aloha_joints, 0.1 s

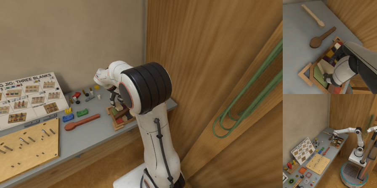R joints -6 15 105 -45 69 78, 602 -6 63, -3 25 -97, 21 -95 -25, 26, tips 21 34 176, 21 97 178, 9 64 89, -14 61 79, -31 60 72. Torso joints 469. Base. Camera 15 116 672, 66 -36 -66, -48 -88 0
[-0.102, 0.256, 1.835, -0.791, 1.210, 1.365, 0.19, 0.021, 0.034, 0.176, 0.021, 0.097, 0.178, 0.009, 0.064, 0.089, -0.014, 0.061, 0.079, -0.031, 0.060, 0.072, 0.469, 0.000, 0.000, 0.000]

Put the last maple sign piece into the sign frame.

[-0.109, 0.270, 1.848, -0.803, 1.188, 1.407, 0.08, 0.022, 0.045, 0.174, 0.023, 0.086, 0.176, 0.009, 0.064, 0.089, -0.014, 0.061, 0.079, -0.031, 0.059, 0.073, 0.469, 0.000, 0.000, 0.000]
